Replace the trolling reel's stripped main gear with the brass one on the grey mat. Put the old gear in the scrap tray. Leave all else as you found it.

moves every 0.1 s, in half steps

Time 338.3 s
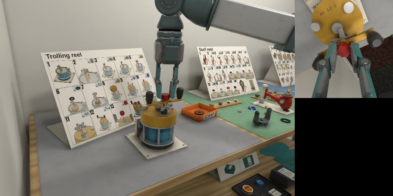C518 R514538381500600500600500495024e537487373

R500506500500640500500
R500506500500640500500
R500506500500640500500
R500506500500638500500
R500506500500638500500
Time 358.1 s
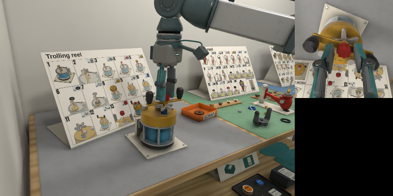C518 R514539381500600500447500415034e537488373

R500500500500376500500
R500500500500382500500
R500500500500416500500
R500500500500456500500
hold
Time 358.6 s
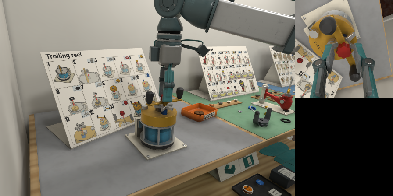C518 R514539381500600500517500401034e537488373

hold
hold
hold
R500500500500500500481
hold
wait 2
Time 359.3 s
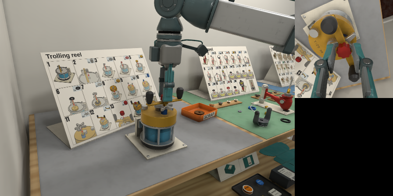C518 R514539381500600500518500402029e537488373

hold
hold
hold
hold
R500500500500524500500
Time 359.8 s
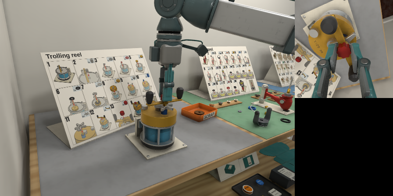C518 R514539381500600500518500402023e537488373

R500500500500564500500
R500500500500600500500
R500500500500620500500
R500500500500626500500
R500500500500628500500
